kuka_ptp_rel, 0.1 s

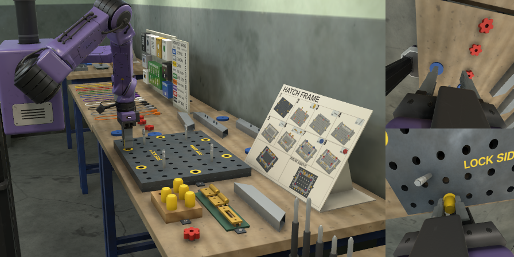R joints 132 -14 46 108 -34 -43 90, 346 56 873, 0 0 -100, 4 -100 0, 27. L joints 148 95 31 119 50 111 -99, 399 416 941, 0 0 -100, 100 2 0, 55. Torso joints 753. Base. Camera 98 -1551 1384, 28 92 -27, 95 -30 -1

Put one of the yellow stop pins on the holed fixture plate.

R: PTP_REL {A1 -0.12, A2 -0.17, A3 -0.11, A4 -0.09, A5 -0.06, A6 0.16, A7 -0.02}
R: GRIP(18.0)
